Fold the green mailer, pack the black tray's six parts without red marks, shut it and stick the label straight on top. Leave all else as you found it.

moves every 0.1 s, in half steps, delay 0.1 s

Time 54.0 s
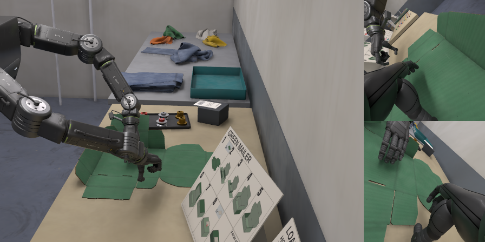C521 R475691603508599512554486583031t513509592i513569592m506536563r492534555l482533550e395621561 L451698655500600500492500600081t513531589i518390590m503389591r490389587l474396571e406608715

R498556504t500501499i500499500m500500499r500500501l501500500 L495550504
R498544507t500503499i500496499r500500499 L495532504
R499528508t500499498i500502500r500500501 Lm500503504
R503516510t500499499
R503508513 Lm500505505
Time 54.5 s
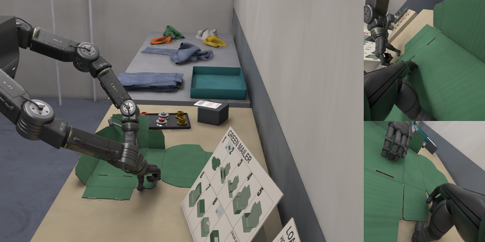C521 R475699604508599512554485583028t513511591i513567591m506536562r492534556l483533550e396626569 L451701655501600500491501600081t513532588i518389589m504386587r490389587l474396571e405613714

R503504516 Lt500499502i499502502m500506506
R502500514
Li499503502m499507507
Lm499508508
R502498506
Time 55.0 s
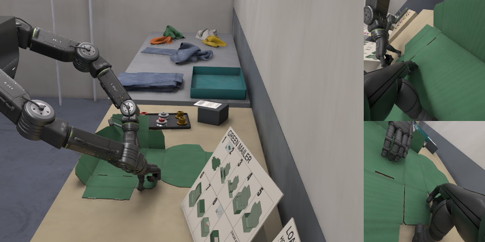C521 R475699605508599512554486583030t512509591i513568591m506536562r492534556l483533550e396626569 L451701655501600499492501600081t513532588i518389589m504386588r490389587l474396571e405614714

R504490505509500495500t502502499 Lm499509508
R503476503518500487500
R502460506522500486500t502503499 Lm499510507
R503446513517500489500t502503499 Lm499510507
R503440526510500494500t502503499 Li499502502m499511508
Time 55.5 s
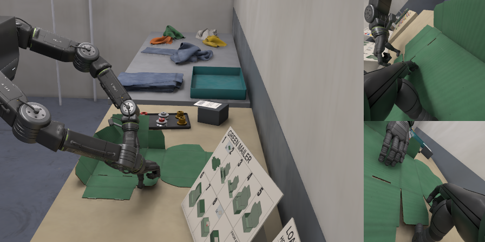C521 R475694606514597521553475581030t512509591i513568591m506536562r492534556l483533550e393627564 L451701654501600499492501600081t513532588i518390590m504387589r490389587l474396571e405614715

R504438536 Lt499498502m499511508
R503452534 Lm499512508
R503472526t502503499 Lt500498503
Lt500498503m499513508
hold
